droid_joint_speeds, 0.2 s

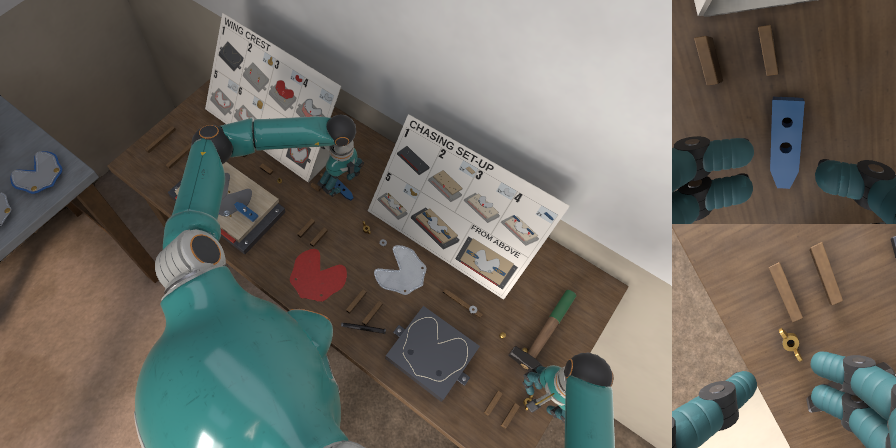R joints 89 80 -82 98 97 -77 -47, 479 -349 109, 0 0 -100, 11 99 0, 34, tips 0 -26 145, 12 25 146, -12 25 146. L joints 57 69 -46 92 -101 87 35, 488 365 37, 0 -1 -100, 100 5 0, 34, tips 0 26 129, 12 -25 130, -12 -25 131. Torso joints 469. Base. Camera 32 -259 1266, 26 39 -88, 80 -60 -2

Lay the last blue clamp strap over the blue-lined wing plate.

[0.00, 0.00, 0.00, 0.00, 0.00, 0.00, 0.00, 0.73, 0.000, 0.000, 0.000, 0.000, 0.000, 0.000, 0.000, 0.000, 0.000, -0.11, -0.12, -0.08, -0.12, -0.13, -0.17, -0.05, 0.73, 0.000, 0.000, 0.000, 0.000, 0.000, 0.000, 0.000, 0.000, 0.000, 0.000, 0.000, 0.000, 0.00]
